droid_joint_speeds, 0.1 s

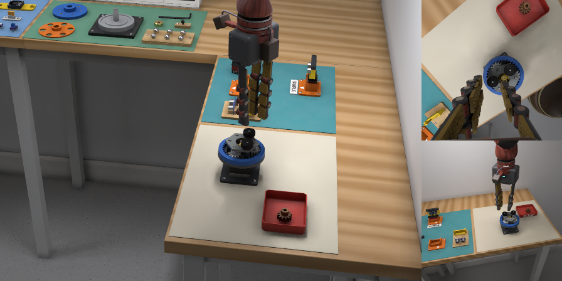R joints -20 40 29 56 0 54 55, 729 253 137, 2 1 -100, -58 -81 -2, 31. Torso joints 325. Camera 754 -922 849, -7 83 -56, 99 10 2

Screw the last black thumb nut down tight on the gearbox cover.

[-0.01, -0.48, 0.13, 0.31, -0.05, -0.41, 0.03, 0.46, 0.000]
